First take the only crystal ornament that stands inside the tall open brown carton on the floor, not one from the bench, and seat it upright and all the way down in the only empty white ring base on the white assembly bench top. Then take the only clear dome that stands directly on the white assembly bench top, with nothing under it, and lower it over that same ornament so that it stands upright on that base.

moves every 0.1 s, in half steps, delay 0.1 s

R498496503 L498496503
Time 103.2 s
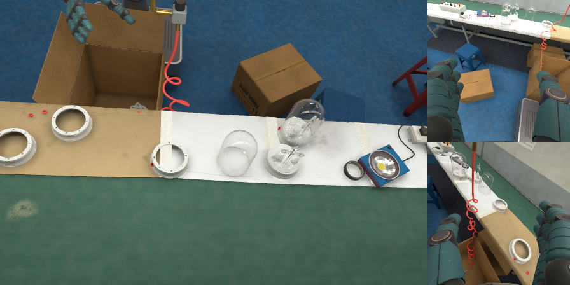C559 R437746513566537434443467424202t500381732i537616735m500616735r463616735e430616572 L587746723526551418405496468202t500620732i537383734m500383734r463383734e522599811

R499500502 L498500503
R499508502e501512498 L498508503e503512500
R499518502e501524498 L499520502e501524498
R498530503e500536500 L499530502e500536500
R498538503e500544497 L497538500e503544500
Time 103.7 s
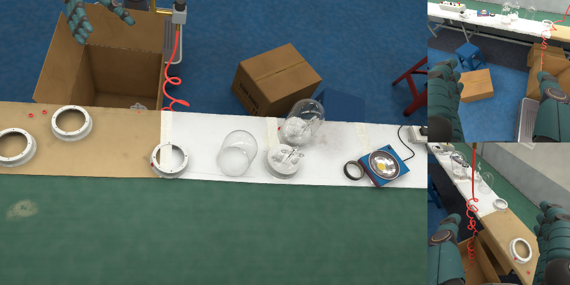C559 R437749513566537435443467424202t500381732i537616735m500616735r463616735e430618572 L587748724526552418405496468202t500620732i537383734m500383734r463383734e522601811

R497546500e498554493 L498546503e507550500
R497546500e499552494 L498546503e507550500
R499544502e498550496 L498546503e504550501
R498540503e501546498 L497542500e503546500
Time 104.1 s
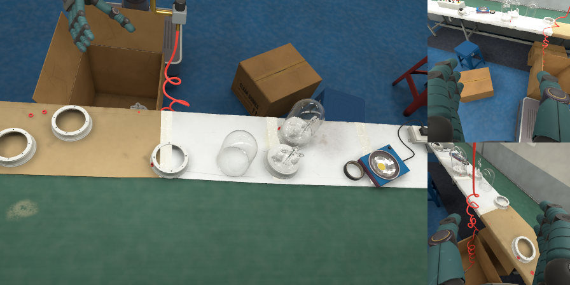C559 R437759513566537435443467424202t500381732i537616735m500616735r463616735e430628571 L587758724525551418405496468202t500620732i537383734m500383734r463383734e523611812

R498540503e501546498 L496542502e503546500
R496538502e500542500 L499536502e501542498
R499536502e500542500 L498536503e500540497
R497538500e500542500 L499538502e501542498
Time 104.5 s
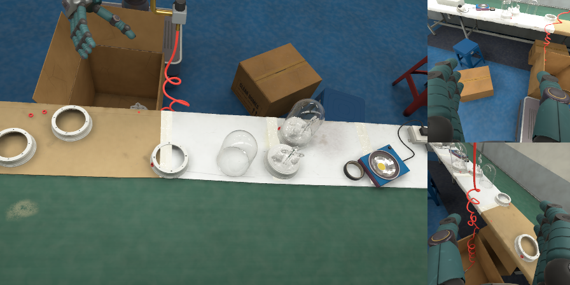C559 R437768513566537435443467424202t500381732i537616735m500616735r463616735e430637571 L587767723526551418405496468202t500620732i537383734m500383734r463383734e523620812

R499538502e503544500 L497538500e501544498
R498540503e501546498 L499540502e501546498
R498540503e501546498 L498540503e501546498
R496542502e498546499 L498542503e503546500
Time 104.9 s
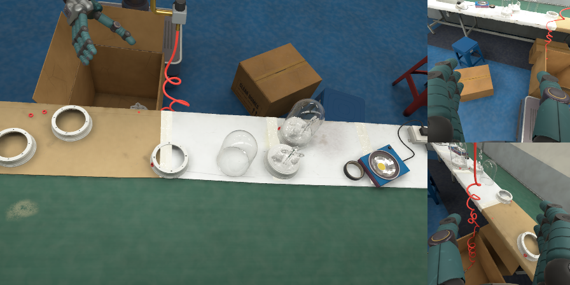C559 R437776513566537435443467424202t500381732i537616735m500616735r463616735e430645571 L587775723526551418405496468202t500620732i537383734m500383734r463383734e523629812

R499538502e500544500 L497538500e500544500
R499538502e500544500 L497540500e501544498
R499538502e503544500 L498540503e501544498
R497540500e501544498 L498540503e501544498
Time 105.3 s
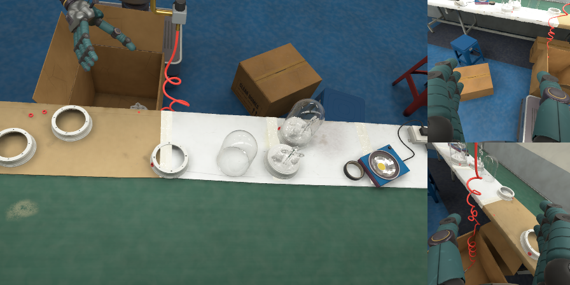C559 R437785513566537435443467424202t500381732i537616735m500616735r463616735e430654571 L587784723526552418405496468202t500620732i537383734m500383734r463383734e523638812

R499540502e501546498 L499540502e501544498
R498540503e500546500 L499540502e503546500
R498538503e500544500 L499538502e500544500
R499532502e500538503 L498532503e496538499
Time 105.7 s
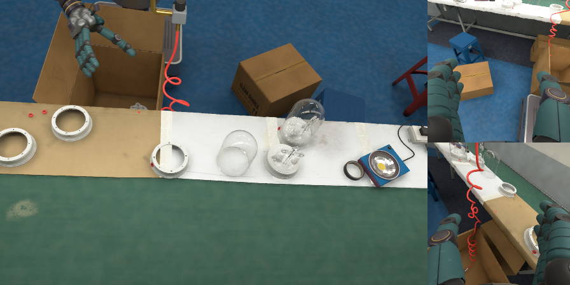C559 R437794513566537435443467424202t500381732i537616735m500616735r463616735e430663571 L587793723525551418405496468202t500620732i537383734m500383734r463383734e523647812

R499522502e502528507 L496522502e492530497
R497510500 L499510502
hold
hold
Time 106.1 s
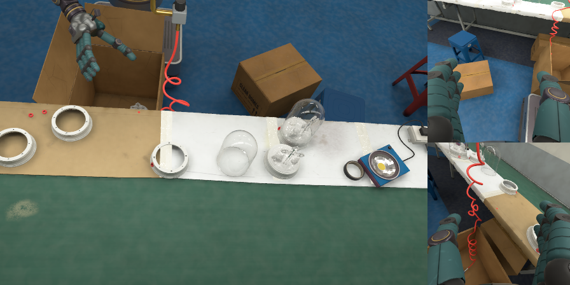C559 R437800513566537434443467425202t500381732i537616735m500616735r463616735e430669572 L587799723526551418405496468202t500620732i537383734m500383734r463383734e522653811

hold
hold
hold
R503518512506498505500t500505500i500495500m500495500r500495500
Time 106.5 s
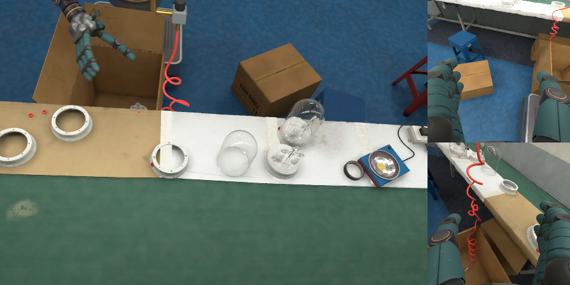C559 R437800513566537435443467424202t500381732i537616735m500616735r463616735e430669572 L587799723526551418405496468202t500620732i537383734m500383734r463383734e522652811

R505542524514498508500t500511500i500489500m500489500r500489500
R509566534522496514500t500511500i500489500m500489500r500489500
R509580542526494519500t500509499i500489499m500489499r500489499 L497498500
R511588546527490520500t500507499i500489499m500489499r500489499
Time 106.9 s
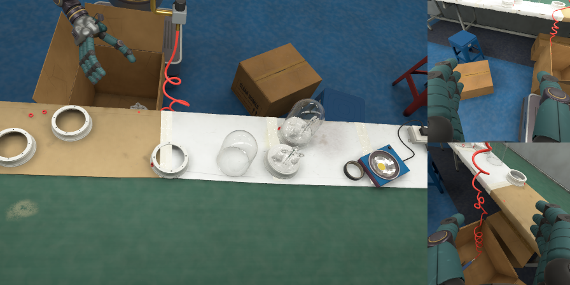C559 R439810518565548441447472420184t500392732i537605735m500605735r463605735e432670571 L587799724526552418405496468202t500620732i537383734m500383734r463383734e522652811

R510594547527488520500t500506500i500489500m500489500r500489500
R507596548526488522500t500507500i500488500m500488500r500488500
R504596548525486521500t500508500i500487500m500487500r500487500
R506596549523484519500t500508500i500488500m500488500r500488500
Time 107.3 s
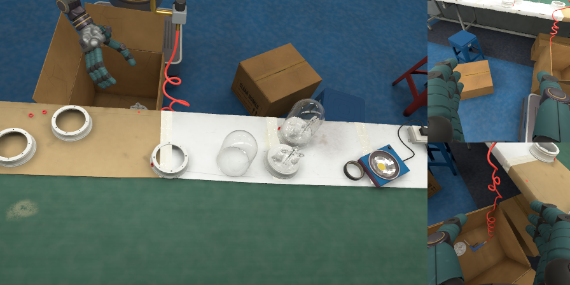C559 R441831528562565456457481411162t500400732i537590734m500590734r463590734e438675568 L587799723526552418405496468202t500620732i537383734m500383734r463383734e522652811

R504598548521482518500t500509499i500488500m500488500r500488500
R503598547518482516500t500509499i500487500m500487500r500487500
R500598547516482512500t500510499i500488500m500488500r500488500
R500598547514482511500t500510500i500488500m500488500r500488500
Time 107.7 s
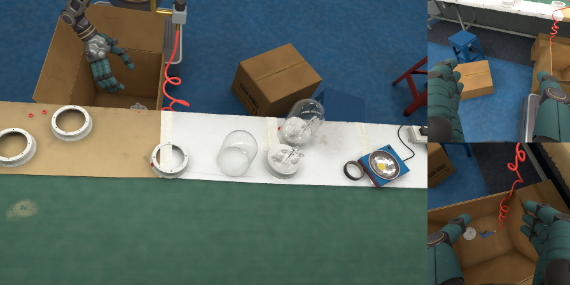C559 R442852538560576474471491405135t500411732i537574734m500574734r463574734e442687562 L587799723526552418405496468202t500620732i537383734m500383734r463383734e522652811

R500600547513482510500t500511500i500488500m500488500r500488500
R500600547510482507500t500512500i500488500m500488500r500488500
R500600547509482504500t500512500i500488500m500488500r500488500
R501600546508484503500t500512500i500489500m500489500r500489500
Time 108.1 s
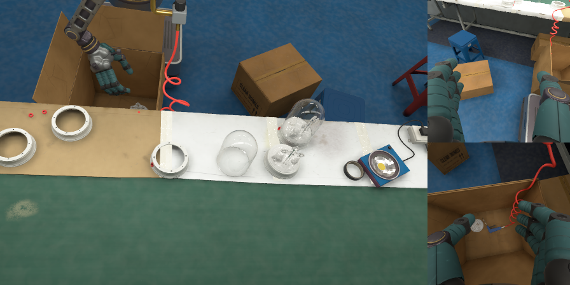C559 R442874548559580490485498401108t500423732i537560734m500560734r463560734e444705557 L587799723526552418405496468202t500620732i537383734m500383734r463383734e522652811

R504602545506486502500t500512500i500494500m500494500r500494500
R505602546504486501500t500512500i500495500m500495500r500495500
R508602543503488500500t500512500i500495500m500495500r500495500
R511602543502492501500t500512500i500495500m500495500r500495500
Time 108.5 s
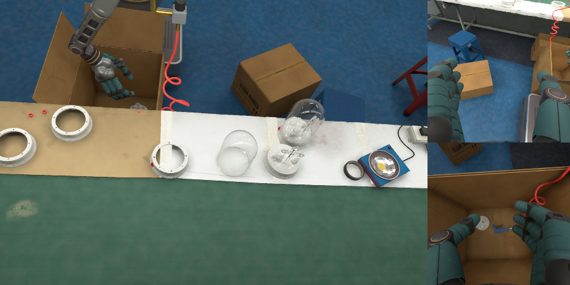C559 R444896558561579501497504400086t500437732i537551734m500551734r463551734e443726554 L587799723526552418405496468202t500620732i537383734m500383734r463383734e522652811

R513602542500494500500t500512500i500495500m500495500r500495500
R518602543498496499500t500512500i500495500m500495500r500495500e500600510
R519602541498496499500t500512500i500495500m500495500r500495500
R521602543498498499500t500505500i500495500m500495500r500495500
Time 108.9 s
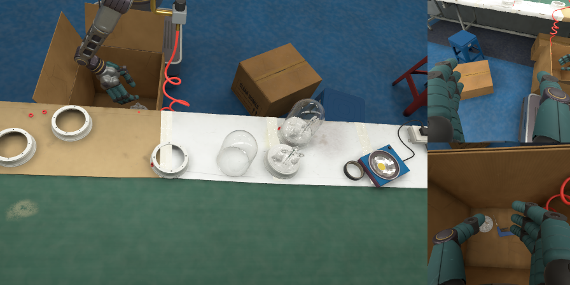C559 R447918566563578506503505400066t500450732i537545734m500545734r463545734e440748555 L587799723526552418405496468202t500620732i537383734m500383734r463383734e522652811

R519600541496500499500t500505500
R518602543496500499500t500504499
R517602545496502499500t500502500
R515602546496502499500t500503500i500498500m500498500r500498500
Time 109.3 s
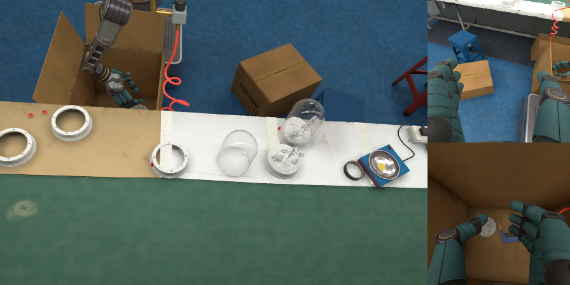C559 R451940575565576507505505400056t500457731i537541734m500541734r463541734e438769560 L587799723526552418405496468202t500620732i537383734m500383734r463383734e522652811

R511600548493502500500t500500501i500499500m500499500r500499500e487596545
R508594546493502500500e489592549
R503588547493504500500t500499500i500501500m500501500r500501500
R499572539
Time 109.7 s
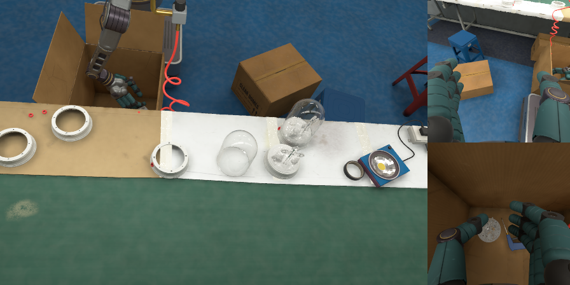C559 R454961584567574506506503400054t500457732i537540734m500540734r463540734e434790570 L587799723526552418405496468202t500620732i537383734m500383734r463383734e522652811

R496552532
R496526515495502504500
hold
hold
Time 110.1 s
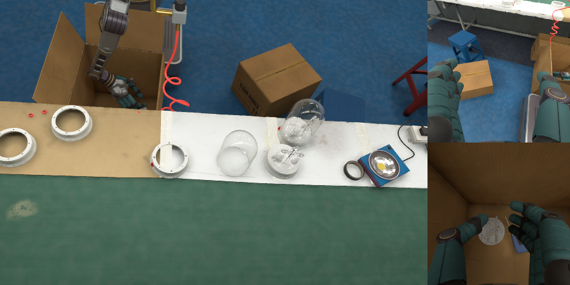C559 R454971590568573503505500400055t500457732i537540734m500540734r463540734e430802578 L587799723526552418405496468202t500620732i537383734m500383734r463383734e522653811

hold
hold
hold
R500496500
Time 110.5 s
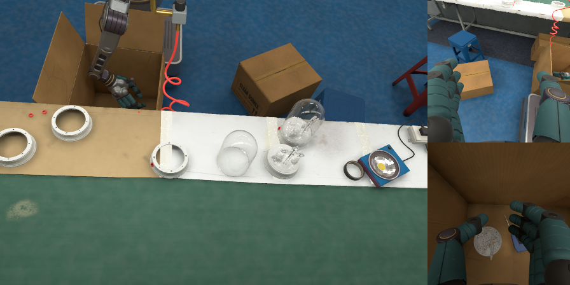C559 R454970590567574502504500400055t500457732i537540734m500540734r463540734e431801578 L587799723526552418405496468202t500620732i537383734m500383734r463383734e522653811

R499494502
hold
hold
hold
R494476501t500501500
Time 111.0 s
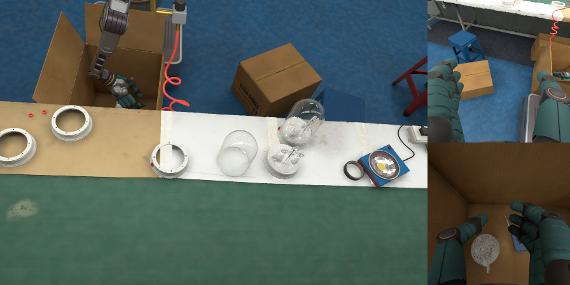C559 R454970590567574503504500400055t500457732i537540734m500540734r463540734e431801577 L587799723526551418405496468202t500620732i537383734m500383734r463383734e522653811

R485456504t500505499i500498500m500498500r500498500
R463446510501500508500t500502500
R444454518503500517500t500503500
R426468522501502526500t500509498i500495499m500495499r500495499e513450470
